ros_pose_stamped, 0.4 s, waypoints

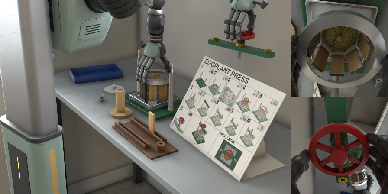R 583 -323 364, 0 0 -100, -100 0 0, 93, tips 0 -57 145, 23 48 146, 0 54 147, -23 50 147. L 498 27 132, -1 0 -100, 99 -15 -1, 126, tips 0 78 143, 23 -69 147, 0 -73 146, -23 -70 147. Base. Camera -766 -1180 780, 65 65 -39, 71 -71 0
right_pose: {position: {x: 0.5831, y: -0.3228, z: 0.3637}, orientation: {x: -0.707, y: 0.708, z: 0.001, w: 0.001}}
right_gripper: {position: 0.0933}
right_thumb: {thumb_x: 0.0000, thumb_y: -0.0566, thumb_z: 0.1450}
right_index: {index_x: 0.0230, index_y: 0.0484, index_z: 0.1463}
right_middle: {middle_x: 0.0000, middle_y: 0.0544, middle_z: 0.1465}
right_ring: {ring_x: -0.0230, ring_y: 0.0498, ring_z: 0.1468}
left_pose: {position: {x: 0.4984, y: 0.0267, z: 0.1323}, orientation: {x: -0.759, y: -0.651, z: 0.003, w: 0.005}}
left_gripper: {position: 0.1261}
left_thumb: {thumb_x: 0.0000, thumb_y: 0.0782, thumb_z: 0.1434}
left_index: {index_x: 0.0230, index_y: -0.0686, index_z: 0.1468}
left_middle: {middle_x: 0.0000, middle_y: -0.0729, middle_z: 0.1458}
left_ring: {ring_x: -0.0230, ring_y: -0.0701, ring_z: 0.1467}
base: {forward: 0.0000, left: 0.0000, turn_left: 0.000}

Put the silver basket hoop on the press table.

right_pose: {position: {x: 0.5822, y: -0.3226, z: 0.3671}, orientation: {x: -0.704, y: 0.710, z: 0.003, w: 0.001}}
right_gripper: {position: 0.0784}
right_thumb: {thumb_x: 0.0000, thumb_y: -0.0198, thumb_z: 0.1417}
right_index: {index_x: 0.0230, index_y: 0.0280, index_z: 0.1447}
right_middle: {middle_x: 0.0000, middle_y: 0.0320, middle_z: 0.1464}
right_ring: {ring_x: -0.0230, ring_y: 0.0301, ring_z: 0.1459}
left_pose: {position: {x: 0.4974, y: 0.0273, z: 0.1420}, orientation: {x: -0.762, y: -0.647, z: 0.002, w: 0.004}}
left_gripper: {position: 0.1194}
left_thumb: {thumb_x: 0.0000, thumb_y: 0.0540, thumb_z: 0.1511}
left_index: {index_x: 0.0230, index_y: -0.0565, index_z: 0.1494}
left_middle: {middle_x: 0.0000, middle_y: -0.0589, middle_z: 0.1488}
left_ring: {ring_x: -0.0230, ring_y: -0.0569, ring_z: 0.1498}
base: {forward: 0.0001, left: 0.0004, turn_left: 0.000}
